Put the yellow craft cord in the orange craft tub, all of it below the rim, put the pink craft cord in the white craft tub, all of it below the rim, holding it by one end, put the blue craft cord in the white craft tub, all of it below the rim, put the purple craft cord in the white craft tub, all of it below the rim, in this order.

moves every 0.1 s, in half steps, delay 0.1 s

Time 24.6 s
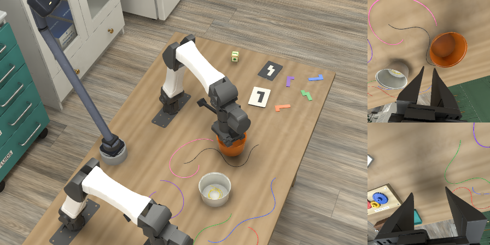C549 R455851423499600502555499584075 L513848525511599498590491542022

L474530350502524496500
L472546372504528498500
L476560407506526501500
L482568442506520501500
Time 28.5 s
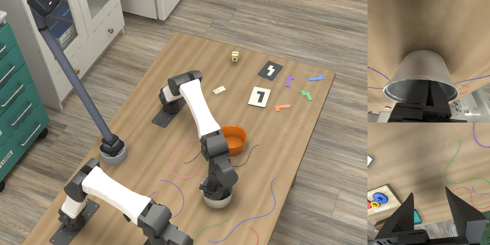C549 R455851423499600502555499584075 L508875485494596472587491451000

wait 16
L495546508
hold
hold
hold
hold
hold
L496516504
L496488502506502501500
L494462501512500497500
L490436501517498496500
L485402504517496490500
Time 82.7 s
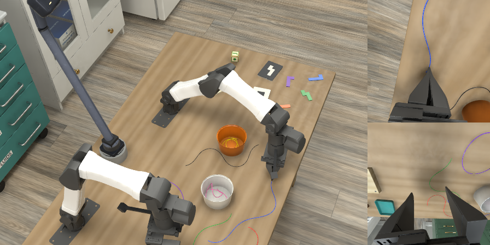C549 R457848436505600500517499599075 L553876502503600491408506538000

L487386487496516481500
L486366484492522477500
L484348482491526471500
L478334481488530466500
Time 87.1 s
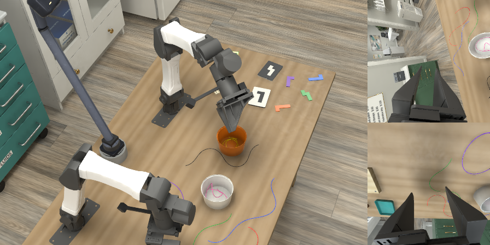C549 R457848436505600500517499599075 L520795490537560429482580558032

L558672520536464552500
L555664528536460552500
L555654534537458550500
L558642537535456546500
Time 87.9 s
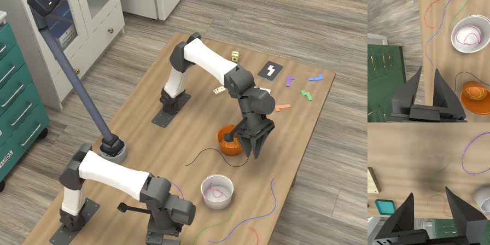C549 R457848436505600500517499599075 L536834495524589462436544563032

L564622525530456538500
L564628521530456538500
L562632521532456538500
L558634522532456536500
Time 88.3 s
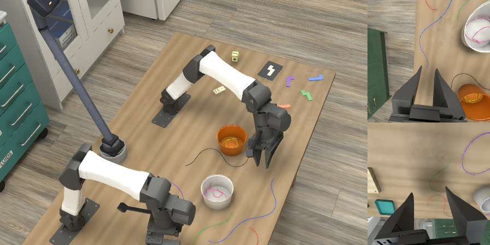C549 R457848436505600500517499599075 L545851496514596476420526554032

L549632526532458534500
L537616526527464527500
L521594526522472521500
L510564523
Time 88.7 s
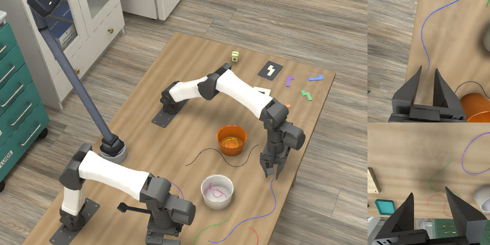C549 R457848436505600500517499599075 L552868497504599489410508543032

hold
hold
L509512509504492502500
hold
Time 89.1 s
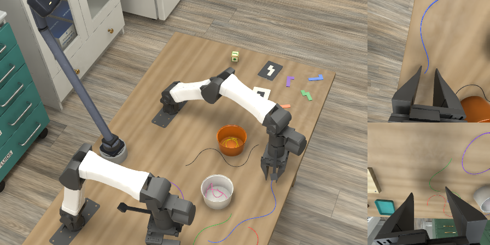C549 R457848436505600500517499599075 L552873499500600493408503539032

hold
L505524507
L503536506506496505500
L500550504
L498562504
L496570504
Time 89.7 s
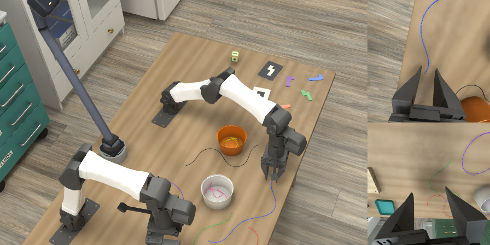C549 R457848436505600500517499599075 L552873499500600493408503539032

L493574505506498505500
L495568506506498505500
L498558502
L498562504
L496564504
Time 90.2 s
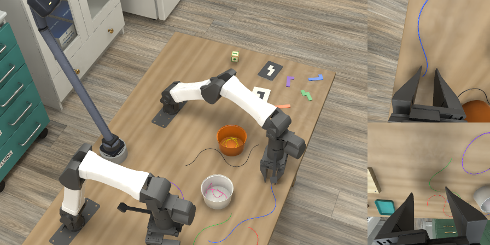C549 R457848436505600500517499599075 L551878499499600494408501539032

hold
hold
L497564506508498505468
hold
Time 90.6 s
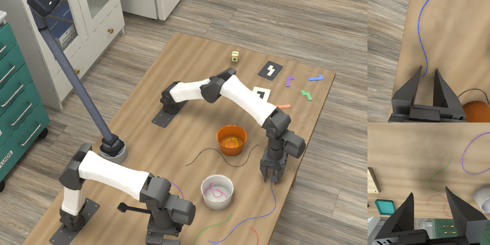C549 R457848436505600500517499599075 L551878499499600493408502539032

hold
hold
hold
hold
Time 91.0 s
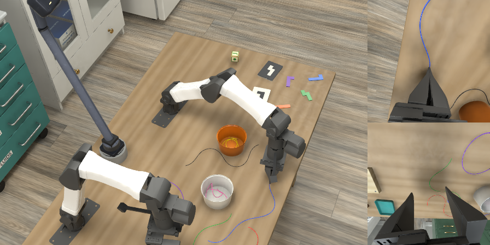C549 R457848436505600500517499599075 L551878499499600492408502539000

L496532504506498503500
L494500499504498500500
L494462497502500496500
L494428495499504490500
L489404491498510486500
L483386486494516481500
L482364482491520475500
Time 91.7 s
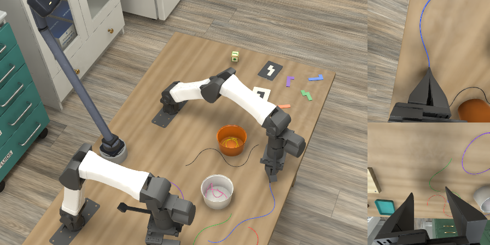C549 R457848436505600500517499599075 L550875499499600493408502539000

L484348480485524468500
L486336478484528464500
L485332476480532460500
L481338476480534460500
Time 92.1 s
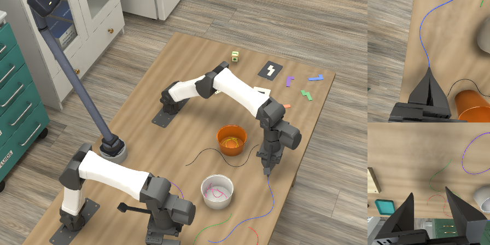C549 R457848436505600500517499599075 L548862497507599489412511545000

L473348475479536457500
L471348471477538457500
L471344469471538455500
L471342469467540454500
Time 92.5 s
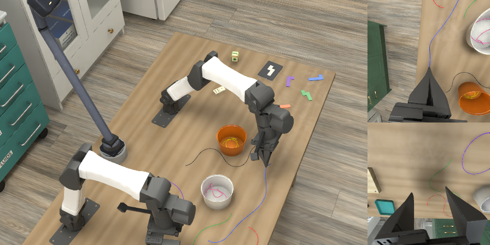C549 R457848436505600500517499599075 L545843494521596479422529555000

L469340470465538456500
L467336470463538454500
L464334466463538454500
L462336462461536451500
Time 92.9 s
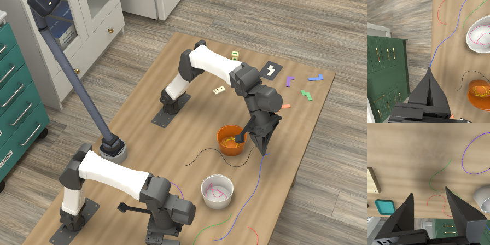C549 R457848436505600500517499599075 L542823491533586462438551560000

L460336461461536449500
L460336465461534449500
L455336471461534449500
L446342480463534450500
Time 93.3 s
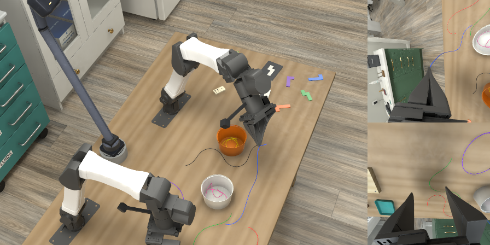C549 R457848436505600500517499599075 L538805487542573446457568559000

L433350487467536450500
L420356493469538452500
L408366496471540453500
L398376497475540455500
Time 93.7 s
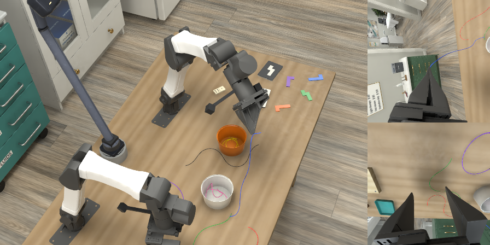C549 R457848436505600500517499599075 L531787485547556431479582552000

L394384498479538457500
L393390502480536462500
L399396507482534464500
L414404511483528468500
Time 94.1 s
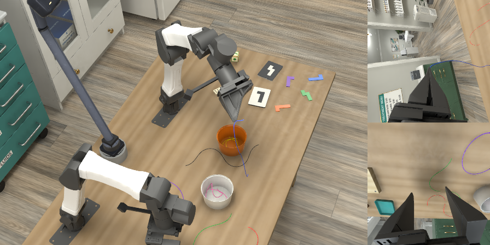C549 R457848436505600500517499599075 L518773484543541419502589546000

L428410512483524472500
L440424514485520476500
L452440515
L464454512
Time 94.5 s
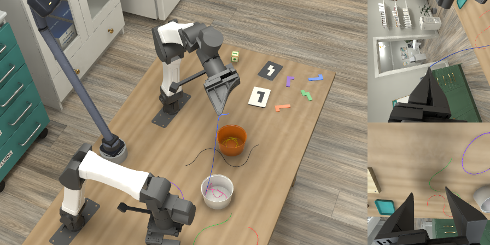C549 R457848436505600500516499599075 L509765484537533413515590541000

L473462509491508489500
hold
hold
hold
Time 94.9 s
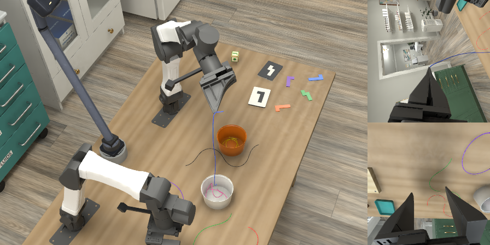C549 R457848436505600500516499599075 L506764484536532412518590540000

hold
hold
hold
hold
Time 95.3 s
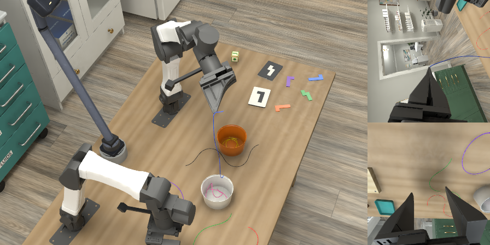C549 R457848436505600500516499599075 L506764484536532412519590540000

hold
hold
hold
hold
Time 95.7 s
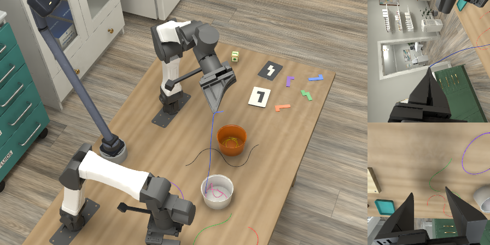C549 R457848436505600500516499599075 L506763484536532412519590540000

hold
hold
hold
hold
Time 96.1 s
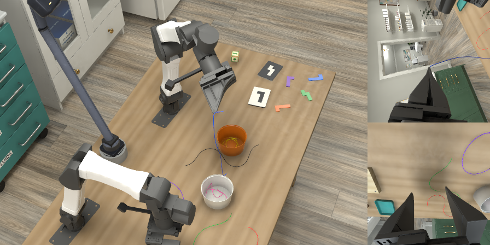C549 R457848436505600500516499599075 L506763484536532412519590540000

hold
hold
hold
hold
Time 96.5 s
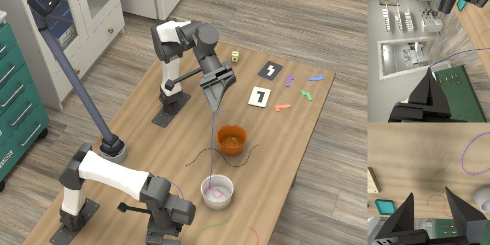C549 R457848436505600500516499599075 L506763484536532412519590540000

hold
hold
hold
hold
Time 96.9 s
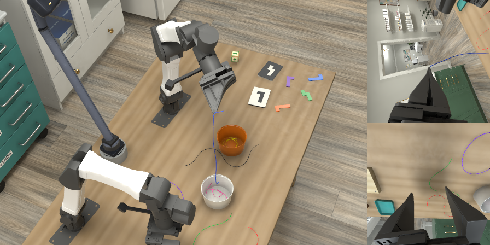C549 R457848436505600500516499599075 L506763484536532412519590540000

hold
hold
hold
hold
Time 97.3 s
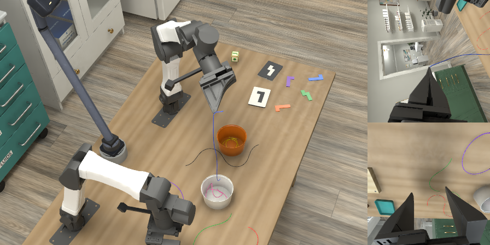C549 R457848436505600500516499599075 L506763484536532412519590540000

hold
hold
hold
hold
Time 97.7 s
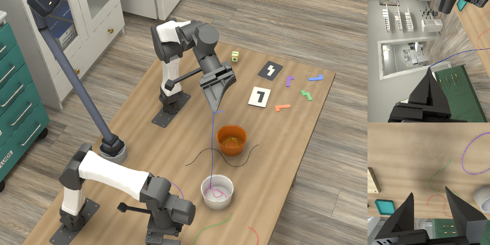C549 R457848436505600500516499599075 L506763484536532412519590540000

hold
hold
hold
hold
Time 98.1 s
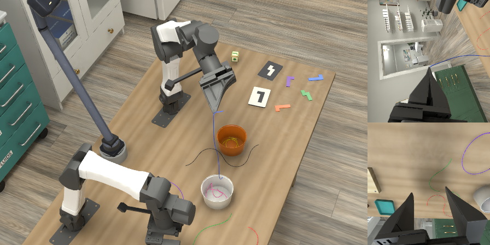C549 R457848436505600500516499599075 L506763484536532412519590540000

hold
hold
hold
hold
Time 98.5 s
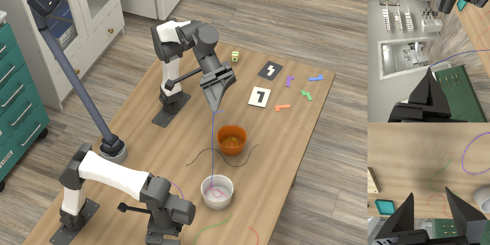C549 R457848436505600500516499599075 L506763484536532412519590540000

hold
hold
hold
hold
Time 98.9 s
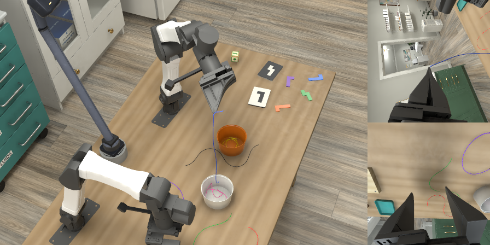C549 R457848436505600500516499599075 L506763484536532412519590540000

hold
hold
hold
hold
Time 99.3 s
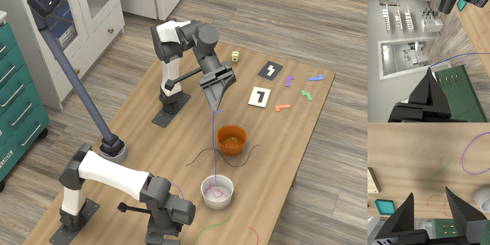C549 R457848436505600500516499599075 L506763484536532412519590540000

hold
hold
hold
hold
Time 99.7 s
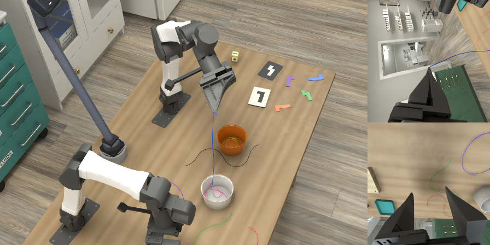C549 R457848436505600500516499599075 L506763484536532412519590540000

hold
hold
hold
hold
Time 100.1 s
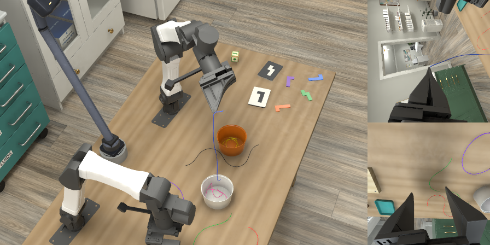C549 R457848436505600500516499599075 L506763485536532412519590540000

hold
hold
hold
hold
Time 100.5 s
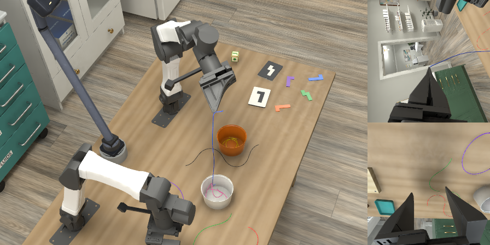C549 R457848436505600500516499599075 L506763485536532412519590540000

hold
hold
L493508505506504499500
L500548502520502504500
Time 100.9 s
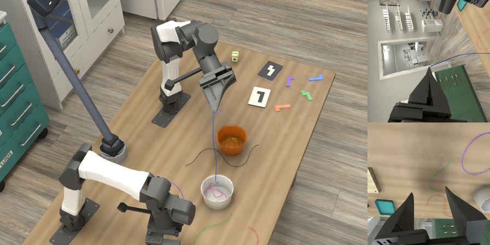C549 R457848436505600500516499599075 L506763485536532412519590540000

L504598496535500510500
L507644489551500516500
L508676479560500519500
L505696470566498521500
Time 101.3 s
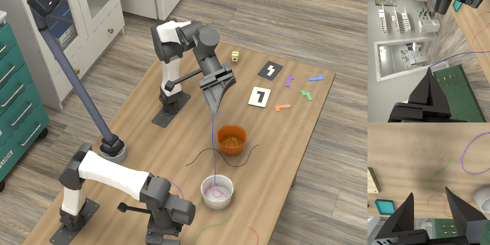C549 R457848436505600500516499599075 L506767485535537414518588545000

L496702467570500524500
L485694468568500524500
L485662476558500520500
L488618485545498515500
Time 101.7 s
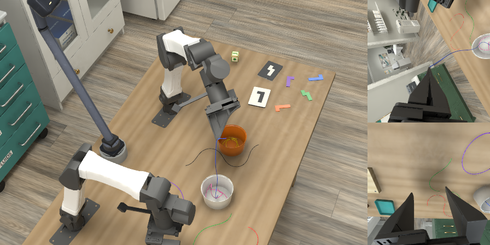C549 R457848436505600500516499599075 L507792479530563428509573567000

L490568497
L494530503516496504500
hold
hold
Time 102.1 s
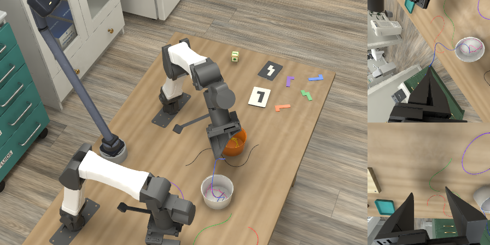C549 R457848436505600500516499599075 L506807477525576441505560580000

L494504497504498500500
hold
L494508497
hold
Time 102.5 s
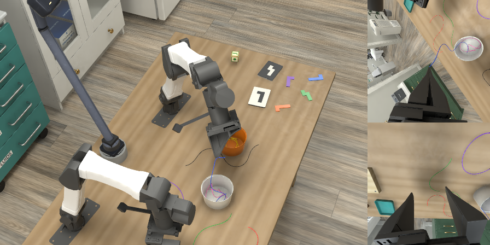C549 R457848436505600500516499599075 L506806477526576441505560580000

hold
hold
hold
hold
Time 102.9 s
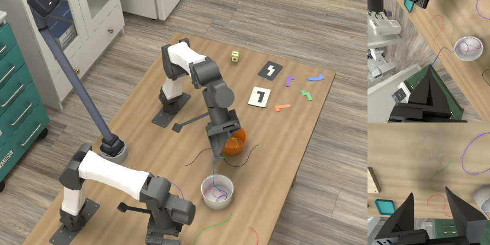C549 R457848436505600500516499599075 L506806477526576441505560580000

L487520527510498505500
L475530560519500510500
L461546598531500513500
L452550622539500514500
L456560588541500515500
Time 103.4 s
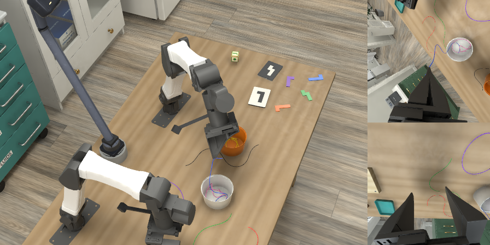C549 R457848436505600500516499599075 L504813483523582448502553585000

L468578537542498517500
L487598489543498515500
L498612460543496515500
L501596458
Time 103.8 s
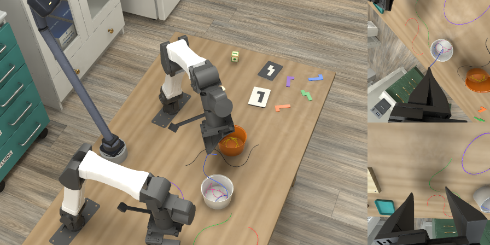C549 R457848436505600500516499599075 L500820489517591462500539592000

L496564479523496509500
hold
hold
hold
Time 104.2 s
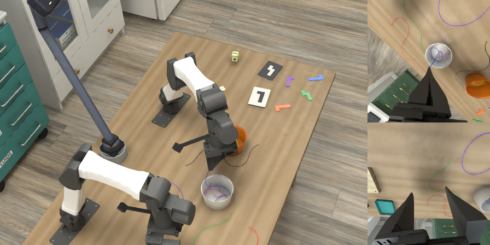C549 R457848436505600500516499599075 L500832484513595473498527596000

hold
hold
hold
hold
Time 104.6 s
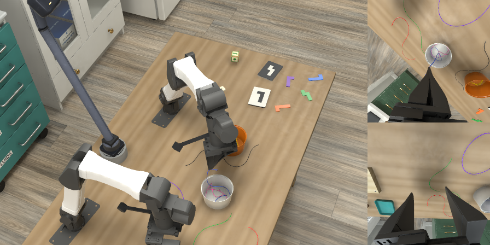C549 R457848436505600500516499599075 L500831485513595473498527596000

hold
L527520491500502500500
L560546483500504502500
L599570481
L629594482500504502500
L635612497508500505500
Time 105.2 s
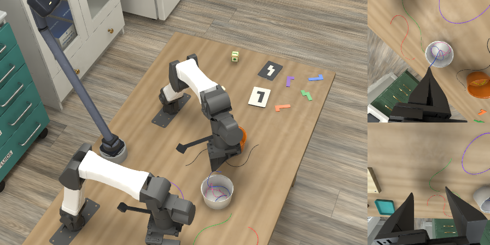C549 R457848436505600500516499599075 L506835484512596474497526596000

L611616512513498507500
L547614515525494513500
L479612510533492514500
L430610496533488514500
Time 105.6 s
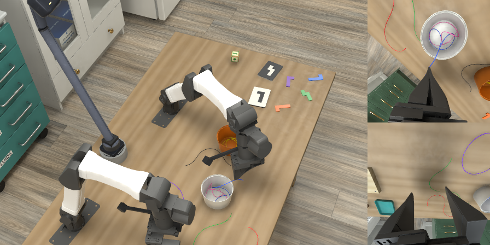C549 R457848436505600500516499599075 L521852486509598483492518598000

L401608487533484512500
L391598484525484509500
L406582480516482504500
L434568483506482499500
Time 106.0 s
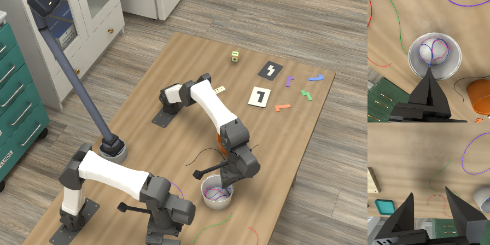C549 R457848436505600500516499599075 L508863485503600496489504599000

L458548483498482496500
L480522482
L496498479489488491500
hold
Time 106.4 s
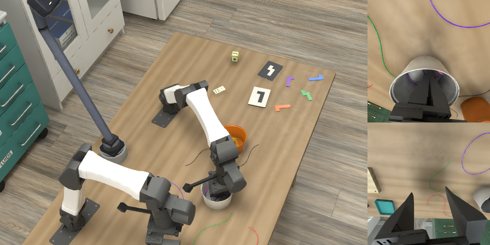C549 R457848436505600500516499599075 L499875486500600504484496599000

hold
hold
hold
hold
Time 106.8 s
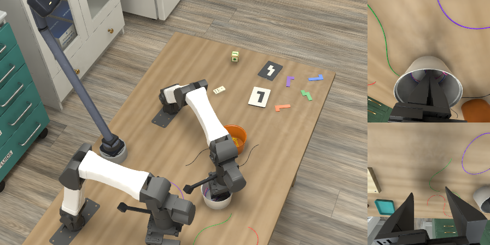C549 R457848436505600500516499599075 L500874484502600501482500598000

hold
L499480494492498495526
hold
hold
hold
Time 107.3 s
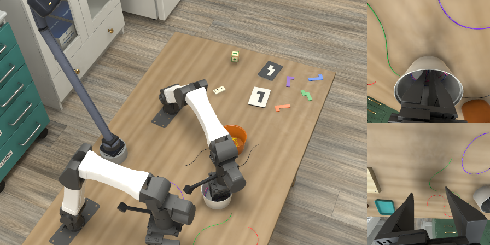C549 R457848436505600500516499599075 L500874484503600501481500598024

hold
hold
L499452494496498496500
L496426498
L496380500492504497500
